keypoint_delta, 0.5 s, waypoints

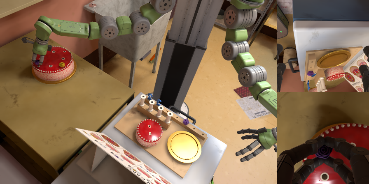R -482 864 898, -37 93 -1, -10 -3 99, 0, tips 19 -3 146, 18 9 147, -18 8 146, -18 -6 147. L 565 875 443, -58 81 6, -43 -25 -87, 126, tips 19 74 146, 18 -74 146, -18 -74 146, -18 74 146. Base. Camera 990, 7 77 64, 100 -10 0

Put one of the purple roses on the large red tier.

R502530501499500498499500498t499510495i500483492m500484492r500517492 L501500500500500500500501500t500500500i500500500m500501500r500499500 B500500501
